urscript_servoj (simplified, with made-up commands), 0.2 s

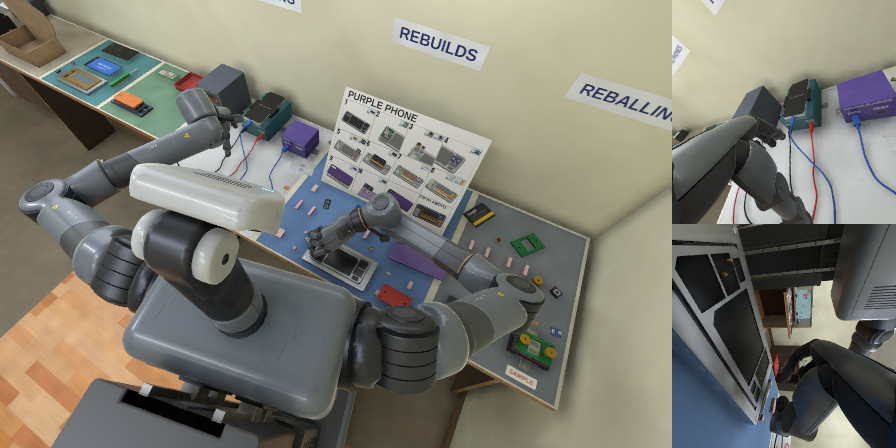R joints 42 56 -70 103 -47 56 29, 374 25 43, 17 74 -65, -92 35 15, 12, tips 18 26 107, 26 64 108, 6 45 65, -13 42 58. L joints 24 77 -26 118 47 -76 65, 580 360 142, -1 0 -100, -93 -37 1, 96, tips 17 13 122, 29 -106 123, 6 -107 125, -18 -107 121. Torso joints 622. Base. Camera -36 -150 843, 51 14 -85, 28 -96 1
right: servoj([0.7319, 0.9790, -1.2138, 1.8038, -0.8205, 0.9778, 0.5002])
right: rq_move(223)
right: set_thumb([0.018, 0.026, 0.107])
right: set_index([0.026, 0.064, 0.108])
right: set_middle([0.006, 0.045, 0.065])
right: set_ring([-0.013, 0.042, 0.058])
left: servoj([0.4261, 1.3509, -0.4569, 2.0617, 0.8256, -1.3219, 1.1355])
left: rq_move(0)
left: set_thumb([0.017, 0.013, 0.122])
left: set_index([0.029, -0.106, 0.123])
left: set_middle([0.006, -0.107, 0.125])
left: set_ring([-0.018, -0.107, 0.121])
set_torso([0.622])
set_base([0.000, 0.000, 0.0000])

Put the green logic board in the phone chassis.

right: servoj([0.7131, 0.9999, -1.2090, 1.8104, -0.8167, 0.9866, 0.4804])
right: rq_move(233)
right: set_thumb([0.018, 0.029, 0.107])
right: set_index([0.026, 0.061, 0.108])
right: set_ring([-0.013, 0.041, 0.059])
set_base([0.000, 0.000, 0.0004])
